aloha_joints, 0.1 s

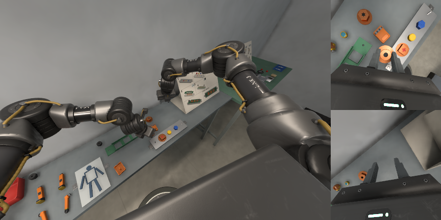R joints 97 25 -115 85 -61 -8 -23, 649 -227 98, 31 -2 -95, -11 -99 -1, 46. L joints 83 4 -100 105 -64 -28 -44, 467 -67 75, 28 -33 -90, -76 -64 1, 30. Torso joints 737. Base. Camera 124 -29 631, 62 -24 -74, -36 -93 0
[1.452, 0.065, -1.738, 1.835, -1.116, -0.496, -0.775, 0.27, 1.689, 0.430, -2.003, 1.476, -1.064, -0.144, -0.410, 0.42, 0.737, 0.000, 0.000, 0.000]

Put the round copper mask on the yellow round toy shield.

[1.444, -0.058, -1.731, 1.707, -1.086, -0.452, -0.887, 0.01, 1.689, 0.430, -2.003, 1.478, -1.064, -0.145, -0.409, 0.42, 0.737, 0.000, 0.000, 0.000]
